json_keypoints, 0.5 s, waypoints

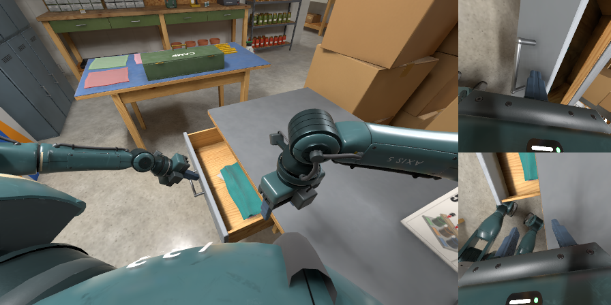R 320 -24 913, 0 1 -100, 70 -71 0, 67. L 439 271 745, 44 -51 -74, 50 -55 67, 0. Base. Head 18 46. Camera 105 26 1281, 66 22 -72, 31 -95 0
{"right": {"points": [319.6, -25.1, 1033.0, 289.5, 6.9, 913.1, 350.6, -54.8, 912.8]}, "left": {"points": [387.1, 332.4, 833.7, 444.3, 265.7, 751.4, 434.4, 276.7, 738.0]}, "base": [0.0, 0.0, 0.000], "head": [0.320, 0.799]}

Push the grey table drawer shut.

{"right": {"points": [320.2, -25.5, 1032.5, 290.0, 6.5, 912.7, 351.1, -55.2, 912.3]}, "left": {"points": [415.5, 298.2, 823.3, 479.4, 224.4, 752.8, 470.7, 234.1, 737.6]}, "base": [-0.1, 0.1, 0.001]}
